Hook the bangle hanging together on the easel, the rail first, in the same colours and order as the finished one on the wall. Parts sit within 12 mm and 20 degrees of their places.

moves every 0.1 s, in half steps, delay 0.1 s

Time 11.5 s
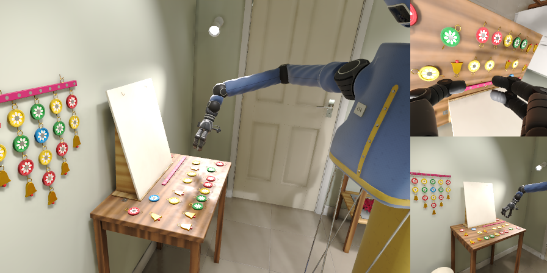C520 R498646595471586457488452413047t500465659i515534660m485534660e624542660

R480520478508490504500e462514489
R480516480508490504500e464510489
R480514480510490504500e466508489
R480514482510490504500e462510487
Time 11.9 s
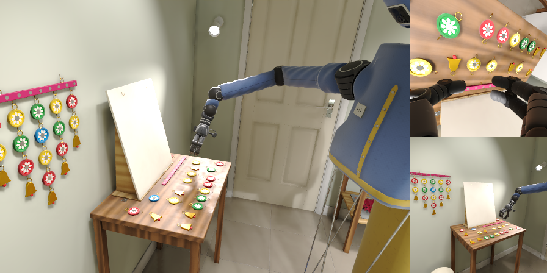C520 R493651591472587460496457410047t500465659i515534660m485534660e616545658

R480512480510492504500e462508487
R482510482510492502500e464506487
R482508484510490502500e466504487
R482508484508490504500e466504487
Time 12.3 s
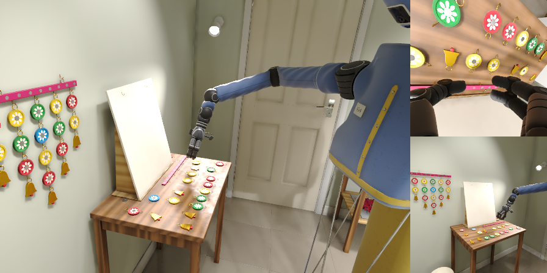C520 R488655587473590465504464407047t500465659i515534660m485534660e607546654

R480506488510490504500e466500487
R482504488510490504500e466498487
R482502488510492504500e466494487
R484500490510492504500e472494489
